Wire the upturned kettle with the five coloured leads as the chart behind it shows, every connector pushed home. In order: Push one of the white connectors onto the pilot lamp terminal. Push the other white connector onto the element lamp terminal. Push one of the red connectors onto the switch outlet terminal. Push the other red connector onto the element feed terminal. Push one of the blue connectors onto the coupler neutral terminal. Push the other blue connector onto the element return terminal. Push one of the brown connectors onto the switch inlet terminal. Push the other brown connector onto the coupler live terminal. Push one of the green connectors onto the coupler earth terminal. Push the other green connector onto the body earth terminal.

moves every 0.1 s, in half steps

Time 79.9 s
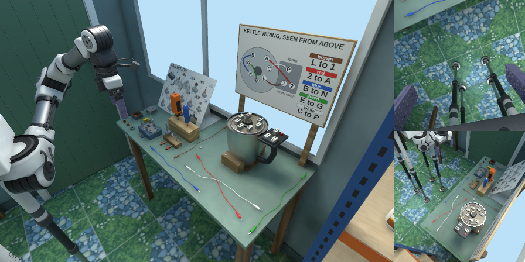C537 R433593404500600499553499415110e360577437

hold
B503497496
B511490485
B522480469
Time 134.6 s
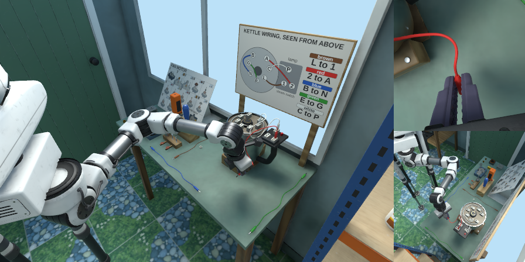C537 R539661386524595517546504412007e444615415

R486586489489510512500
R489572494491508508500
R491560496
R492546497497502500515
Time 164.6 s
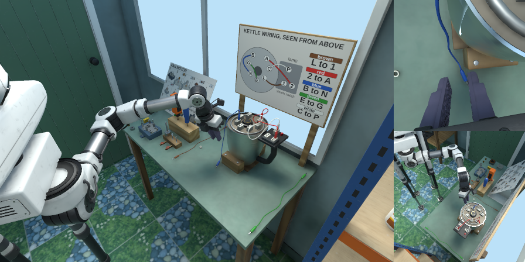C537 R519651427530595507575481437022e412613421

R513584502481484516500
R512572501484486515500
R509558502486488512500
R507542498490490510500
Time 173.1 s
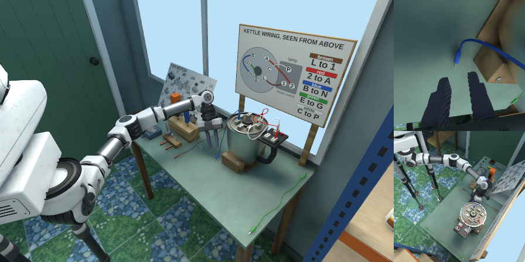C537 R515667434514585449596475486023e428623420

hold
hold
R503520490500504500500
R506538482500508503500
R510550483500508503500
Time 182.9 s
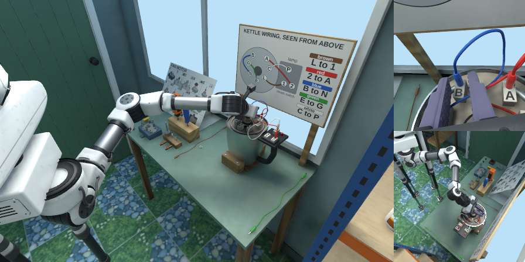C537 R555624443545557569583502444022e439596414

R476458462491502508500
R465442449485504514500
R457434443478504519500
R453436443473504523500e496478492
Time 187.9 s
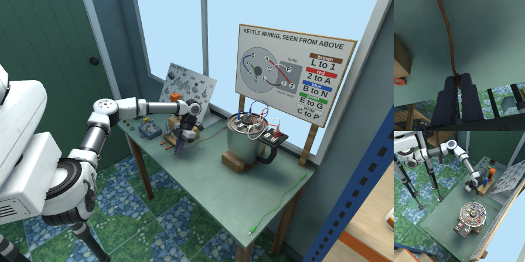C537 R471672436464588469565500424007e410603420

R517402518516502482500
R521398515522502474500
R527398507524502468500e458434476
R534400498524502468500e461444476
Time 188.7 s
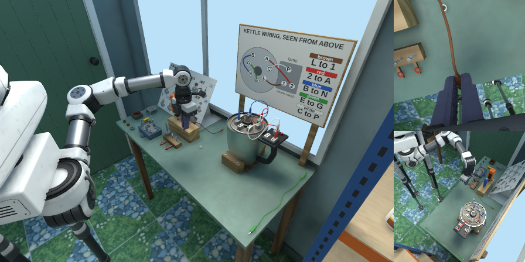C537 R486635432500600499563499422007e398587414

R561468418524502468500e482500497
R559472414523502469500e495512504
R554472418521502471500e504512505
R549472427520502473500e509500502
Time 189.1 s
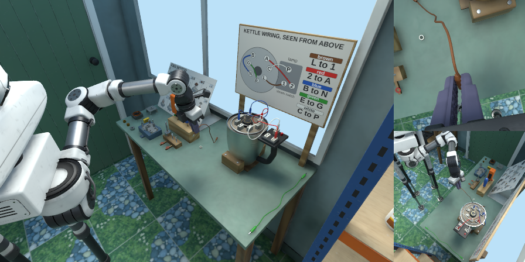C537 R498628415522596516562499421007e397589414

R540472440518502476500e508488496
R534476451514502481500e515500504
R527480463511500486500e520516510
R524482468510500487500e521512508
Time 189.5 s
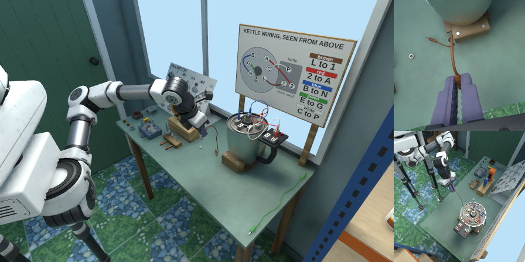C537 R505623405535590526561499421007e400588415

R520484473508500489500
R520484473508502489500
R521484471508502489500
R524482471510502487500
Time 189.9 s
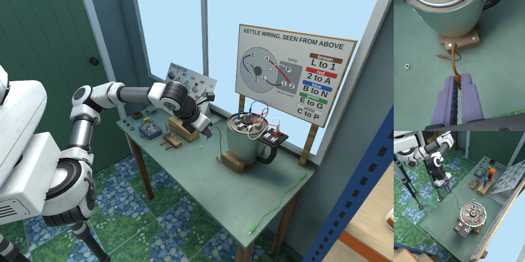C537 R509619399543585531560499420007e403587415

R529480464511500486500e529498501
R535476459513500482500e545510506
R549470447519502477500e560502502
R562466439523502472500e579504501
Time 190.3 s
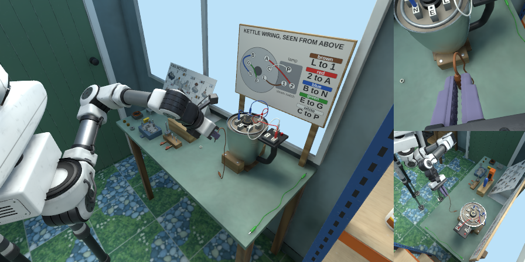C537 R517614390553576538560499420007e411587415

R575474436524502471500e592498494
R582486444521502471500e596508492
R583506469520502473500e585526496
R581522498518502476500e564536500
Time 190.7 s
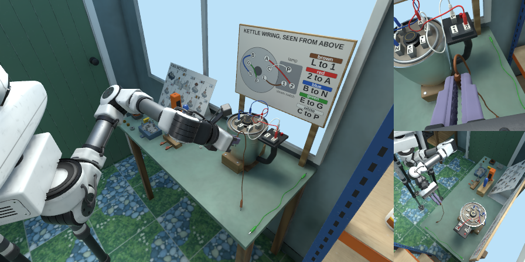C537 R533611379566557548559500419007e430589414

R573530526512502484500e536530502
R565528543e520526503
R558518556501500498500
R555512561
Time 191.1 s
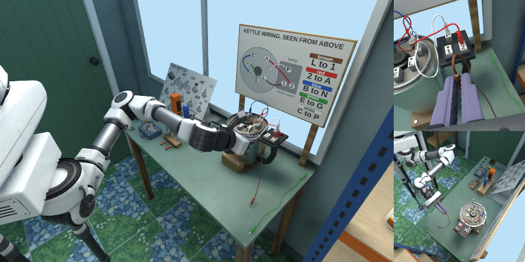C537 R547617387571549551558500419007e436595414

R554506562
R555502561
R554500558
R551500553
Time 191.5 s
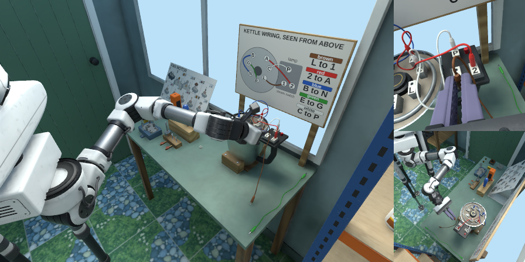C537 R558617399570549551558500419007e439597414

R544500545
R534500535
R518500519
R508500506
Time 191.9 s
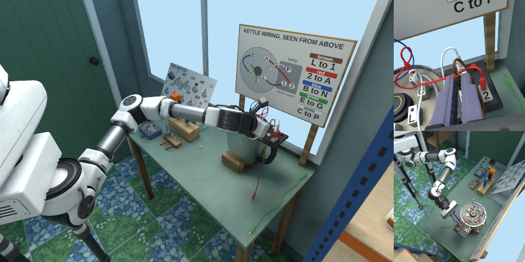C537 R565618406571549551558500419007e442598413

Re502508501
hold
hold
hold
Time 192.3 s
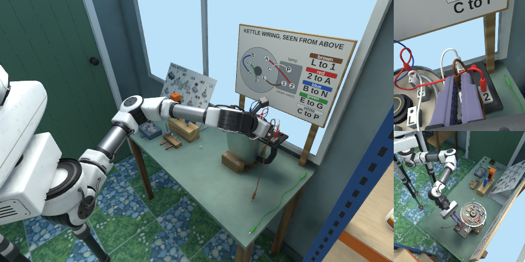C537 R566618406571549551558500419007e442599413

R499504502
R499508502498500499500
R500510503
R502510501
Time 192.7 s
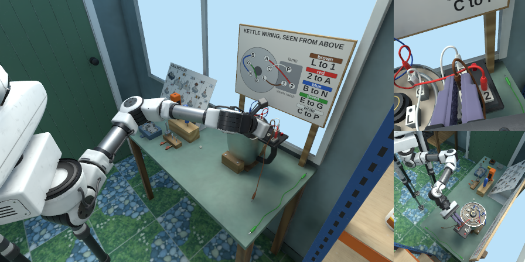C537 R566619406571549551558500419007e442600414

R500508500
R500508500
R499508502
R500510500
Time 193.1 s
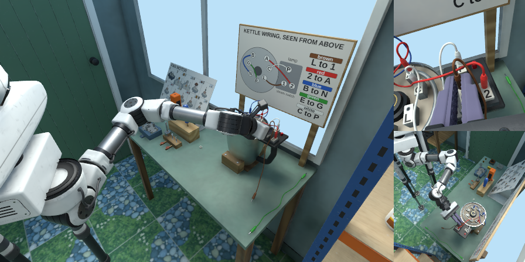C537 R566621406571549551558499419007e442601414

R500510500
R500510500
R500512500
R500516500
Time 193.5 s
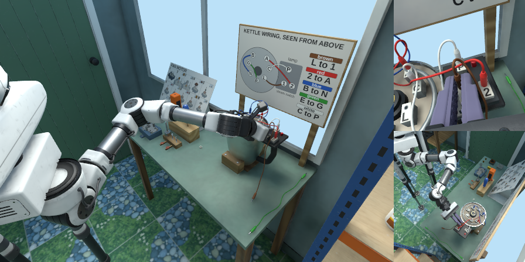C537 R566622406571548551558499419007e442601414

R500520500
R500522500
R500522500
R502526501
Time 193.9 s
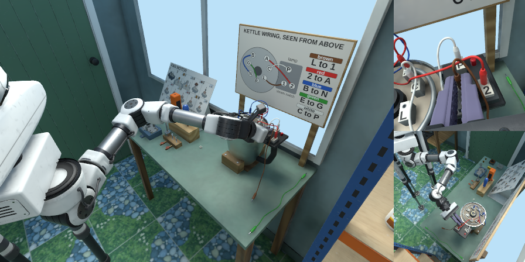C537 R565623406572547551558499419007e442602414

R502530501
R502534501
R502538501
R502542501
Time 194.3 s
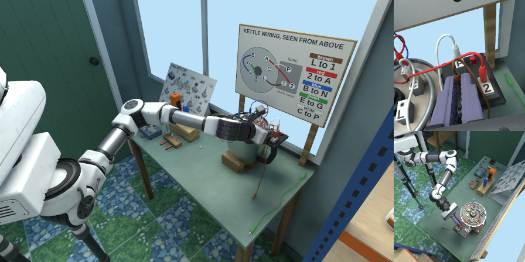C537 R565624406572546551558499419007e442603415

R502540501
R502544501
R502550501
R502554501
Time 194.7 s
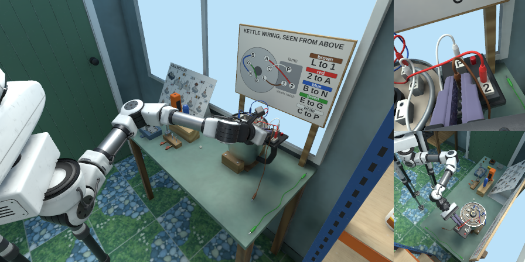C537 R565625406573544552558499419007e442604415

R506506502499500502500
hold
hold
hold
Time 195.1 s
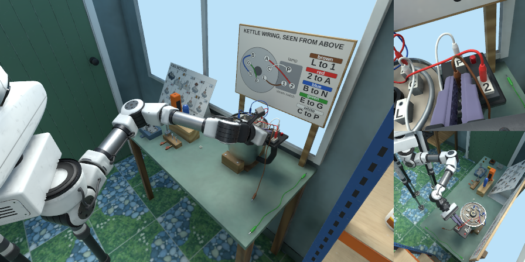C537 R565625406573545552558500419007e441603415

hold
hold
R502502501500500500500
hold
hold
hold
R500500500
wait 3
R500500500500500500512
hold
hold
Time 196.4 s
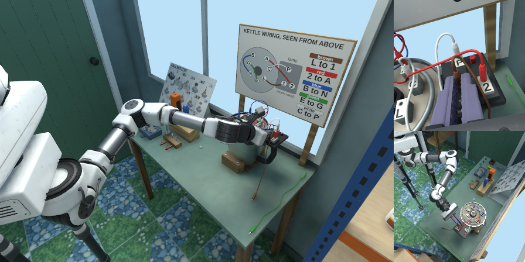C537 R565625406573544552558500419007e441603415

hold
hold
hold
R498500499500500500503
